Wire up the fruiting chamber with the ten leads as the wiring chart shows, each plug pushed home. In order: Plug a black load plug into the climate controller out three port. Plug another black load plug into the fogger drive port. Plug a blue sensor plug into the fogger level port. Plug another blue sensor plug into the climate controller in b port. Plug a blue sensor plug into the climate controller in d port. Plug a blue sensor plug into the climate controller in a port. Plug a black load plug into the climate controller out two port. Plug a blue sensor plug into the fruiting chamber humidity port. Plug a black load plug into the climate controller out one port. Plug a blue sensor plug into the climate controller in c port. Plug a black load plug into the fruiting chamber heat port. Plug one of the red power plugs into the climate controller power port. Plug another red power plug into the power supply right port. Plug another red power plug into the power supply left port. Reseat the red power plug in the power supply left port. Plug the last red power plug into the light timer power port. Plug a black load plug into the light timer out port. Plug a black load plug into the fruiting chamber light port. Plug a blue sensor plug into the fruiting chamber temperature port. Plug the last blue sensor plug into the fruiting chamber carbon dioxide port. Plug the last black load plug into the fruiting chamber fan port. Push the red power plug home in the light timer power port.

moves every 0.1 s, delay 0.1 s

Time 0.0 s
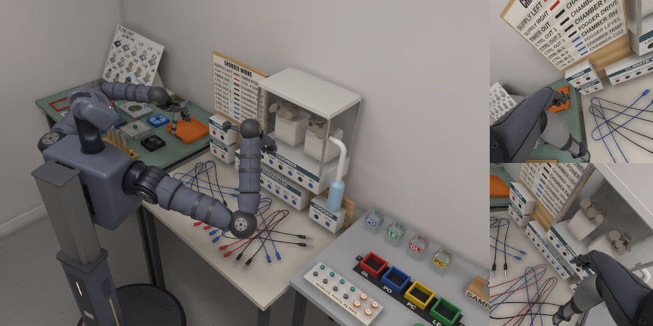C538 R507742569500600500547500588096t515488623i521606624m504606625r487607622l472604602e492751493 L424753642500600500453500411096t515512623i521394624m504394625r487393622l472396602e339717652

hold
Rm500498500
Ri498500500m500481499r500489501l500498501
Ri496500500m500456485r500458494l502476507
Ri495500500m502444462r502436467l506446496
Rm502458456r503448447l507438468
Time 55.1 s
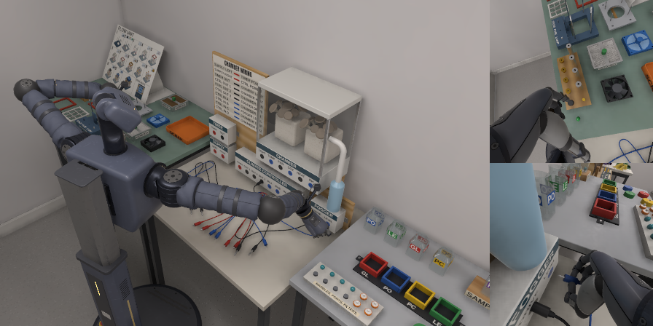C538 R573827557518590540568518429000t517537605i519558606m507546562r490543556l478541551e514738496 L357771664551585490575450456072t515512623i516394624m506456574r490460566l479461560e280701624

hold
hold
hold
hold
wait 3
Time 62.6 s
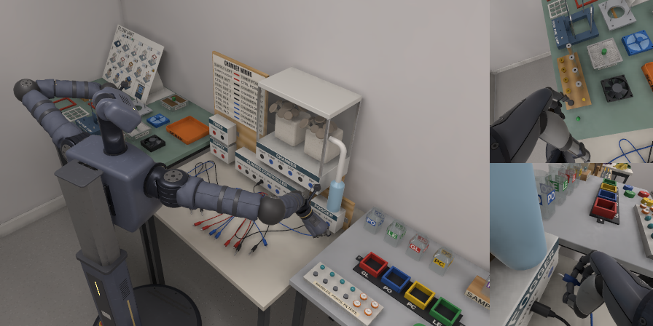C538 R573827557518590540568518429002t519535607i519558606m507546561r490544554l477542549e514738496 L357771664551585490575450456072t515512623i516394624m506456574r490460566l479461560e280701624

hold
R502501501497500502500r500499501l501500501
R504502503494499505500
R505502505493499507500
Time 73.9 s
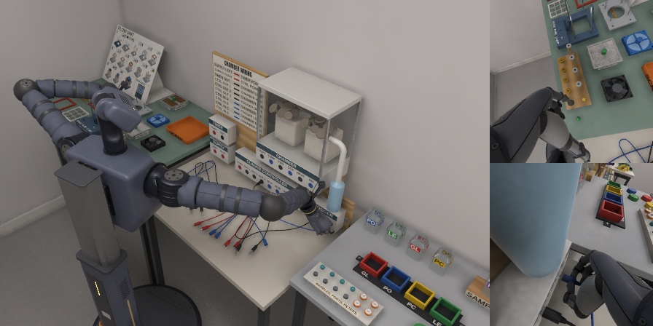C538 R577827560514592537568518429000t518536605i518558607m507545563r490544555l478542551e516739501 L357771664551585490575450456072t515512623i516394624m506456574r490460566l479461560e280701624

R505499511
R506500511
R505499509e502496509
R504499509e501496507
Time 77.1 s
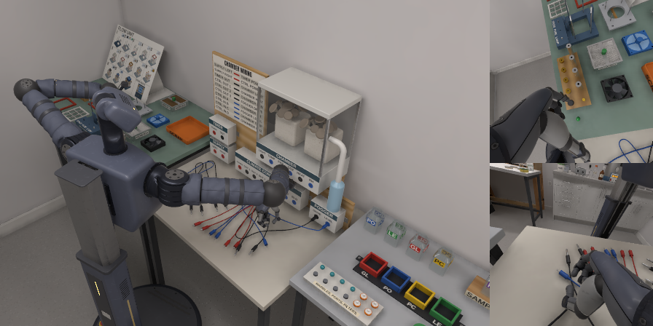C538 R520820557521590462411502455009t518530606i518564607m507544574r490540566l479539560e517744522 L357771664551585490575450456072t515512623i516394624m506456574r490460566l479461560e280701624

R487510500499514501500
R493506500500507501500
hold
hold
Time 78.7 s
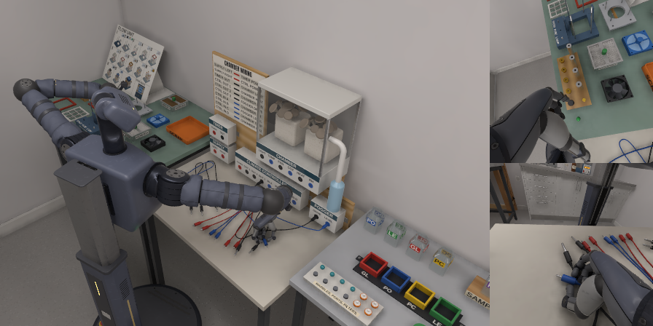C538 R515836548511590457403500476008t518530606i518563606m507544574r490540566l479539560e516749518 L356771664552585490574450456072t515512623i516394624m506456574r490460566l479461560e280701624

Ri499500502
Ri499503500
Rt500503498i500495498
Rt502513492i503485492m500500497r500500498l500500498
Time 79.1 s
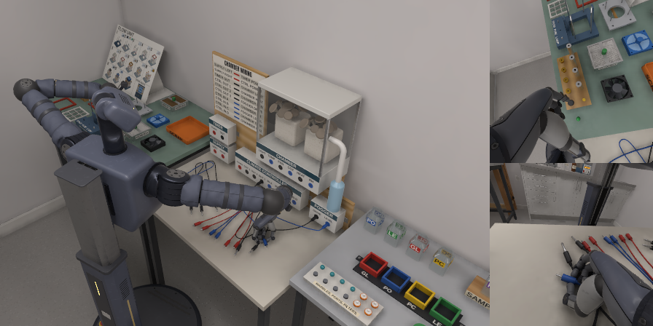C538 R515836548511590457403500476003t518534606i518561607m507544574r490540566l479539560e516749518 L356771664551585490574450456072t515512623i516394624m506456574r490460566l479461560e280701624

Rt503522485i505477485r500500497
Rt503524483i504476483m500500497l501500497
Rt504525483m500500497r500500497l501501497
Ri504476484m500500497r500500497
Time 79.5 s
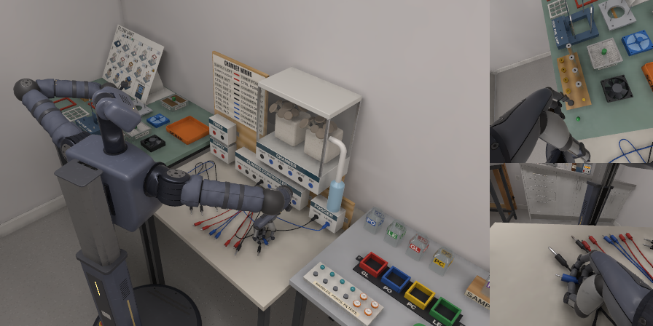C538 R516837548511590457403500476000t518536605i521559606m507544571r490540564l479539558e516749518 L357771664551585490575450456072t515512623i516394624m506456574r490460566l479461560e280701624

Rm500500497r500500497l500500498
Rm500500497r500500497l500500498
hold
Rt504525481i505475482m500500497r500501497l500501498
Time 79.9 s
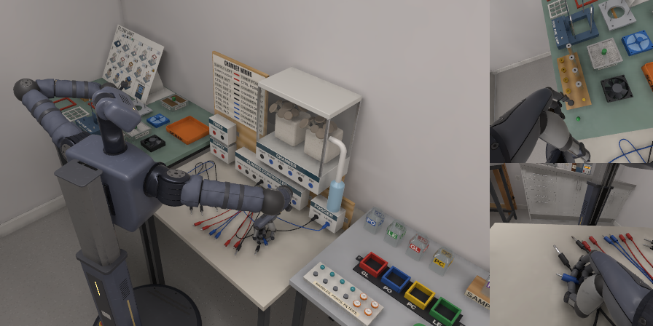C538 R516836548511590457403500476000t518537605i519559607m507544567r490540560l479540555e516749518 L357771664551585490575450456072t515512623i516394624m506456574r490460566l479461560e280701624

hold
Rm500500497l500501498
hold
R500501500m500501498r499501499
R500494500
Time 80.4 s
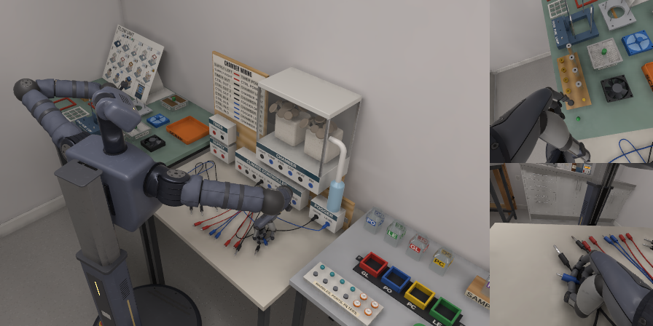C538 R516836548511590458403500476000t517537605i519559607m507544563r490541557l478541552e516749518 L357771664551585490575450456072t515512623i516394624m506456574r490460566l479461560e280701624

R500484501500498500500
R501473506500492499500t504524482r500501499l500501499
R500466514500485499500t503521486i504477486m500501499
R500471520500478500500t503517489i504481489m500501498r500501498l500501498
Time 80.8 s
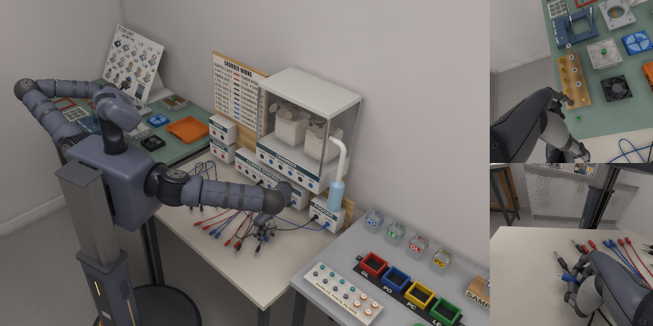C538 R516830549513590458404501471000t517538605i519559607m507545562r490542556l478541551e517747516 L357771664551585490575450456072t515512623i516394624m506456574r490460566l479461560e280701624

R500482525500472500500t502513492i503485492r500501498
R500490527500469500500t502514491i503484491m499500500
R500494526500469500500t503518489i504482489m500499501r500501500l500500501
R500497526500469500500t503521486i505479486e497496529
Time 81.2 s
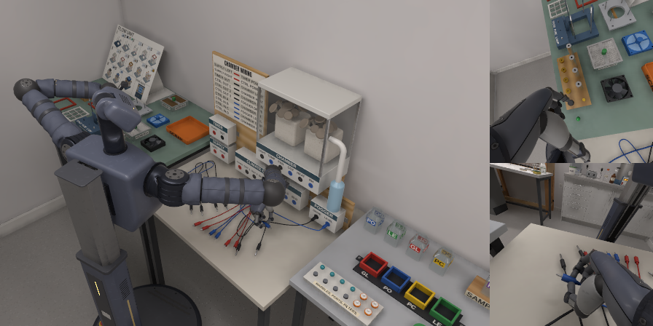C538 R517821559528590467423501436001t517537606i518559608m507546561r490543554l478542550e517744525 L357771664551585490575450456072t515512623i516394624m506456574r490460566l479461560e280701624

R500498525500469500500e497492527
R500499525500469500500t503517490i504483490e496488527
R501499525500469500500t502513493i503486493m500501500l500500499e496489522
R501499526500469500500t502514492i503486492l501500500
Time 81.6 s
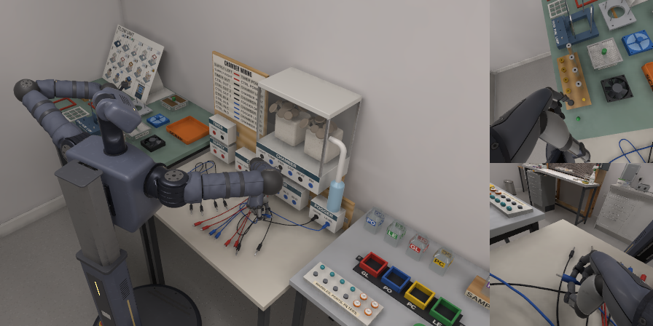C538 R517820571540590483460501408000t517537606i518558607m507545562r490543555l478542551e515741537 L357771664551585490575450456072t515512623i516394624m506456574r490460566l479461560e280702624

R501500525500469500500t502513493i503487493
R502500525500469500500m500500501
R502500526500469501500r500500501
R502500527500469501500
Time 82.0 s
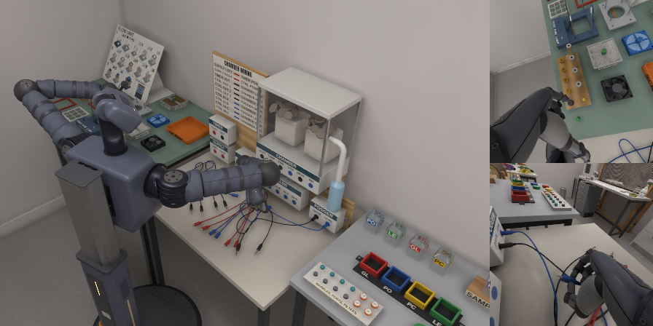C538 R518820583542590503506500400001t517536606i518558608m507546562r490543555l478542550e514739544 L357771664551585490575450456072t515512623i516394624m506456574r490460566l479461560e280702624

R503500527500469500500
R506502527500470500500
R508504528500473500500
R508508526500479500500t502514492i503486492
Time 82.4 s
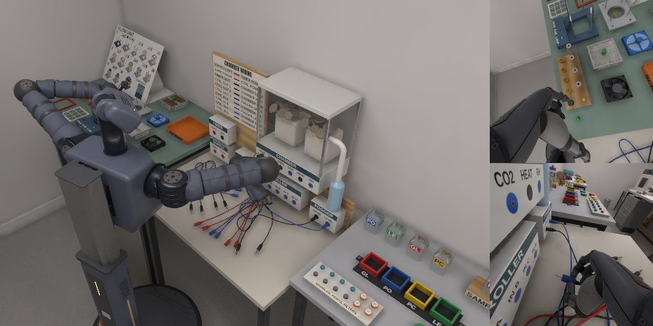C538 R520820596536591521551500414001t517536606i518558608m507546563r490543556l478542551e513737546 L357771664551585490575450456072t515512623i516394624m506456574r490460566l479461560e280702624

R509511524500486500500t502517489i503483489
R508512518500493500500t503520487i504481487
R505511513t504522485i505479485
R502506507i504478485
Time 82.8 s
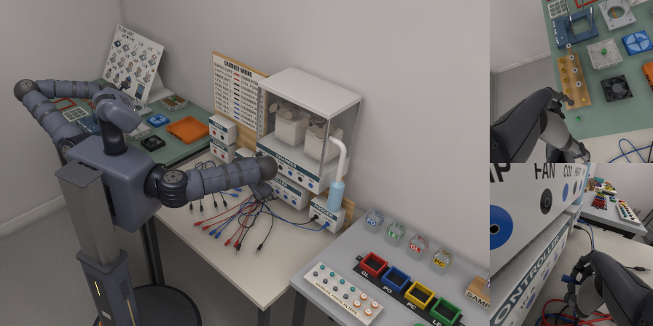C538 R523825606530591528569500428001t517536606i519558608m507546563r490543556l478542551e512738550 L357771664551585490575450456072t515512623i516394624m506456574r490460566l479461560e280702624

R501502502t503519488i503482488m500500499r499501499
Rt503515492i503486492l500500499
R500500499t502513493i502487493
hold
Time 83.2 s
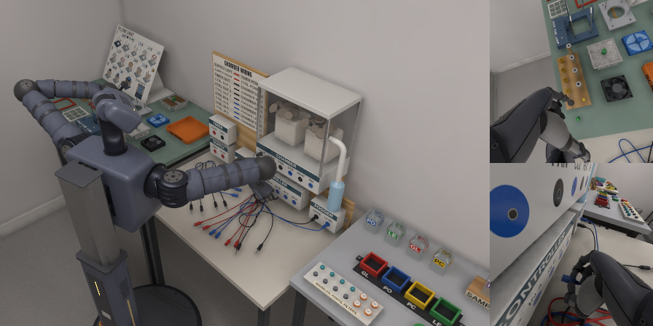C538 R524827608530591529569500428001t517536606i519558608m507546562r490544555l478542550e511739551 L357771664551585490575450456072t515512623i516394624m506456574r490460566l479461560e280702624

hold
hold
hold
Rt504514492m500499501r500499501l500500501
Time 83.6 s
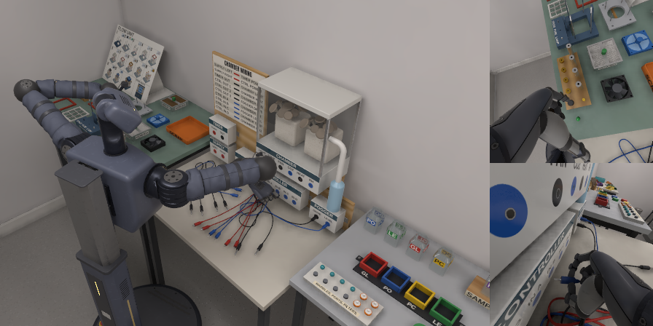C538 R524827608530591529569500428000t516536606i524557608m507546562r489544555l478542550e511739551 L357771664551585490575450456072t515512623i516394624m506456574r490460566l479461560e280702624

R500501501501504499500
R501502501502509498500
R501502501502512498500
R500502501501512498500
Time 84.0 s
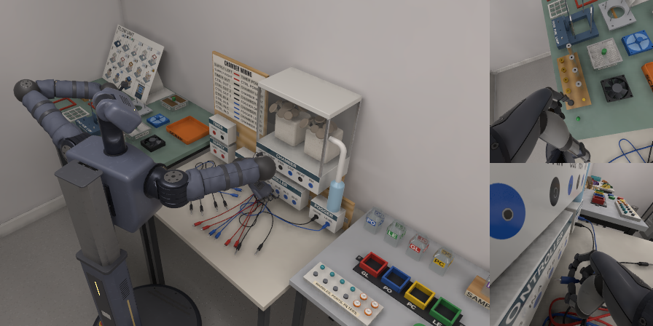C538 R524827608533590528564500423000t516536607i524557608m507545562r490543556l477542551e510740553 L357771664551585490575450456072t515512623i516394624m506456574r490460566l479461560e280702624

R500502502501512497500t505514491
R501502501502512497500
R501502501502512498500
R501502501501511498500
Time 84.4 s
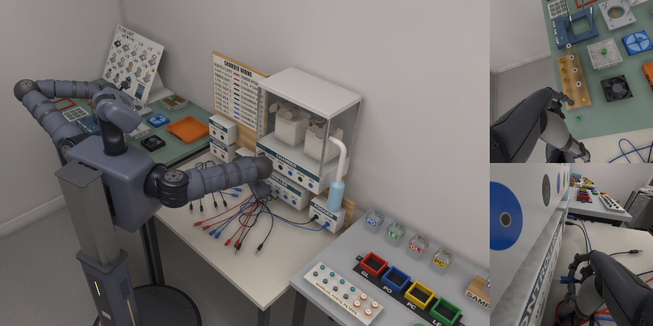C538 R525828608541588523549500413000t516536606i524557608m507545563r490543556l477542551e508743557 L357771664551585490575450456072t515512623i516394624m506456574r490460566l479461560e280702624

R501502501500507498500
hold
R500500500t505514491
hold
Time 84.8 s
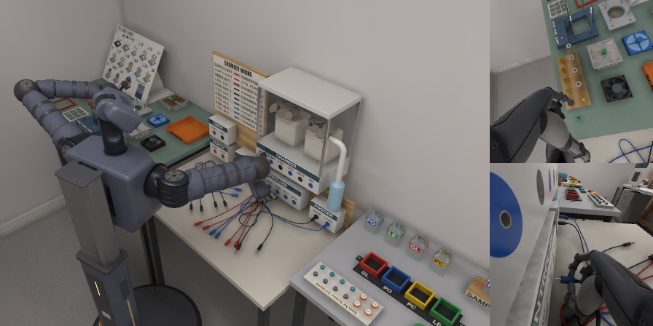C538 R525829609546587519539500408000t516536606i524557608m507545563r490543556l477542551e506745560 L357771664551585490575450456072t515512623i516394624m506456574r490460566l479461560e280702624

hold
R500500500500498502500
R500501500500497503500t505515491i497487492
R501501501500498501500
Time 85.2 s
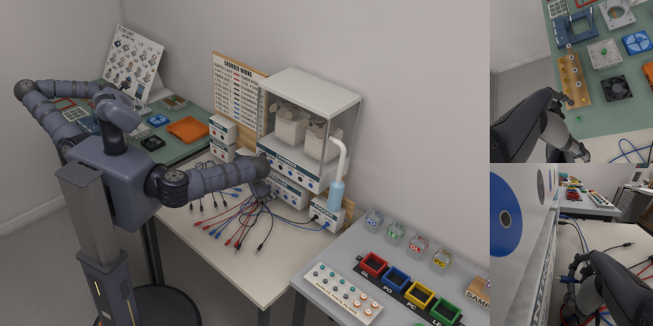C538 R525829609544587520541500409000t517536606i524557608m507545563r490543556l477542551e506745559 L357771664551585490575450456072t515512623i516394624m506456574r490460566l479461560e280702624

R502500502501499499500
R503497503501499498500
R503494502501498498500
R503493502500494499500
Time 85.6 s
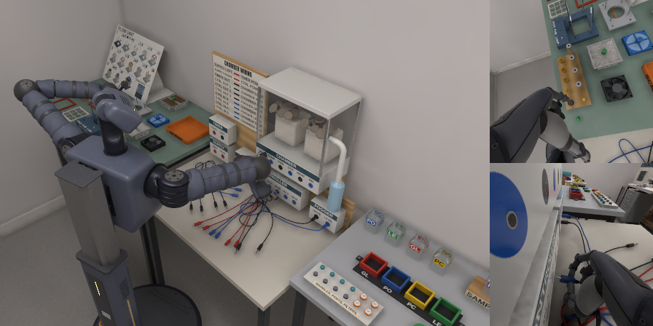C538 R526828610544587521543501410000t518536607i523558608m507545563r490543556l477542551e507745559 L357771664551585490575450456072t515512623i516394624m506456574r490460566l479461560e280702624

R504493503500492500500t506516489i498485491
R503495503500494501500t506519487i499483489
Rt506521485i500481487
Rt505523484i503480486
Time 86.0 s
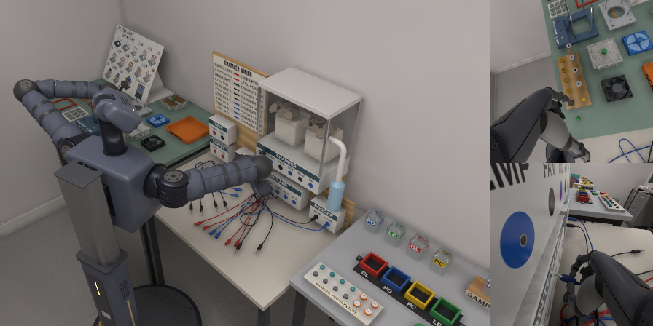C538 R526826610542587525550501414000t519536606i520558608m507545563r490543556l477542551e508742557 L357771664551585490574450456072t515512623i516394624m506456574r490460566l479461560e280702624

R502501501t503525482i505478485
Rt502527481i506476483
hold
hold
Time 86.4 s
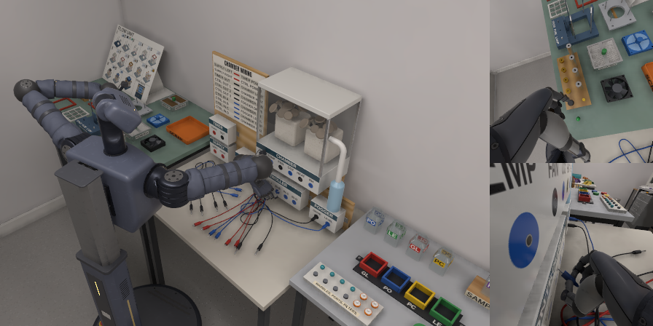C538 R527826610542587525551501414000t523537605i518558608m507545563r490543556l477542551e508742557 L357771664551585490575450456072t515512623i516394624m506456574r490460566l479461560e280702624

Ri506475482
hold
hold
hold
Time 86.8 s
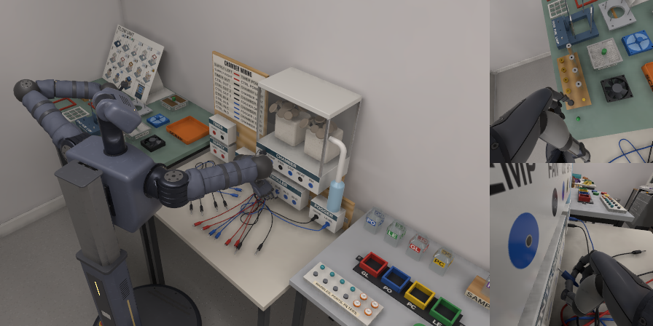C538 R527826610542587525551501414000t523538605i518558608m507545563r490543556l477542551e508742557 L357771664551585490575450456072t515512623i516394624m506456574r490460566l479461560e280702624

hold
R498499499
R496499497
R495499496t500524482i506476482
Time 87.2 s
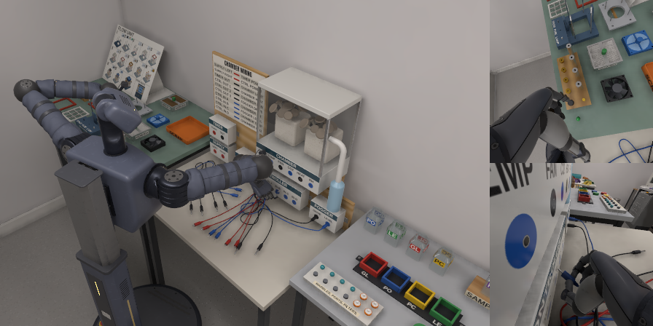C538 R526826610542587525551501414000t523538606i518558608m507545563r490543556l477542551e508742557 L357771664551585490575450456072t515512623i516394624m506456574r490460566l479461560e280702624

R496500495500498501500t499520486i505479486m500501499r500501499l501500499
R497501496499493502500t498516489i504483489m500501498r500501498
R498501497497488504500t497512493i503486492
R498501498496485505500i503487492r500500499
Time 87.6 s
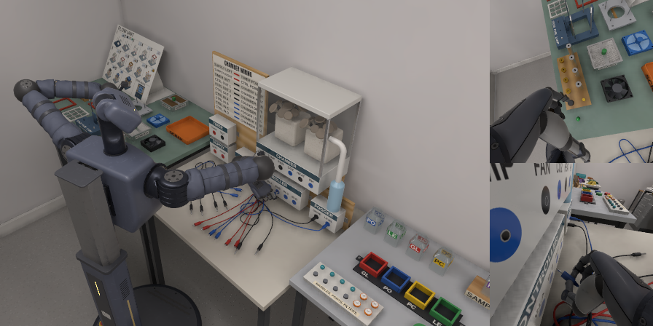C538 R525826609539588527555501416000t523537606i518558608m507545562r490544555l478542550e509741555 L357771664551585490575450456072t515512623i516394624m506456574r490460566l479461560e280702624

R498502498496486504500m500500501
R499502499497491502500
R500500500
Rr500500501l500500501
